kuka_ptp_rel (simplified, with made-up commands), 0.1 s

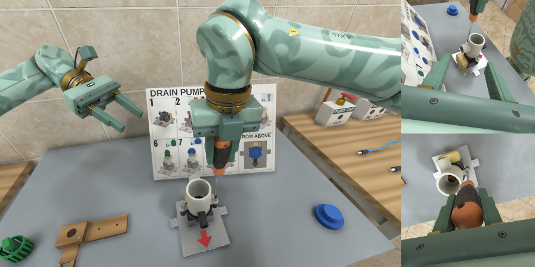R joints 116 12 -82 98 -117 122 29, 438 4 235, 0 0 -100, 29 -96 0, 33. L joints 93 58 -69 84 -69 106 -108, 503 224 262, -23 -85 -47, -97 26 0, 54. Torso joints 241. Base. Head 8 39. Camera 194 11 486, 77 10 -63, 13 -99 0

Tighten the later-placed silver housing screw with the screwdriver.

R: PTP_REL {A1 0.90, A2 0.28, A3 -1.14, A4 -0.23, A5 2.01, A6 -1.76, A7 -12.34}
R: GRIP(23.3)
